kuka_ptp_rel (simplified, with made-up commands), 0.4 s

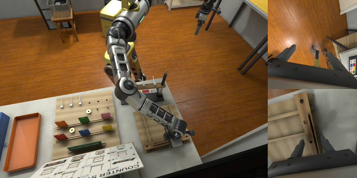R joints 75 58 -96 56 94 -71 -39, 489 -496 41, 0 0 -100, 59 -81 0, 56. L joints 90 57 -77 101 -87 103 -135, 444 278 253, 0 0 -100, 0 -100 0, 110. Torso joints 437. Base. Camera 381 -803 898, -20 53 -83, 92 39 3

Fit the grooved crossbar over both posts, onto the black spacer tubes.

R: PTP_REL {A1 -0.98, A2 -0.42, A3 0.08, A4 -0.71, A5 0.14, A6 0.87, A7 -0.32}
